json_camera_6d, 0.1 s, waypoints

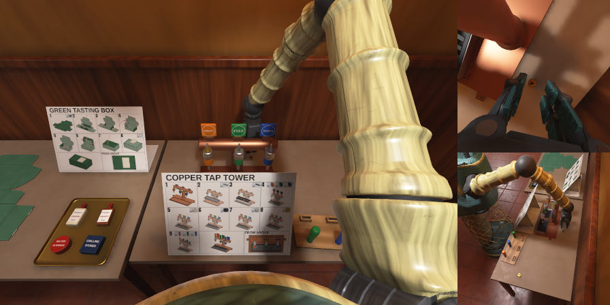R 102 -29 997, 0 74 68, -24 -66 71, 37. Base. Camera 1476, 0 -72 -69
{"arm": {"position": [0.102, -0.029, 0.997], "rotation": [-0.971, 0.162, -0.178, -0.240, -0.658, 0.714], "gripper": 0.037}, "base": [0.000, 0.000, 0.000]}

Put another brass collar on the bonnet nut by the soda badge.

{"arm": {"position": [0.112, -0.002, 1.022], "rotation": [-0.981, 0.133, -0.141, -0.194, -0.677, 0.710], "gripper": 0.037}, "base": [0.000, 0.000, 0.000]}
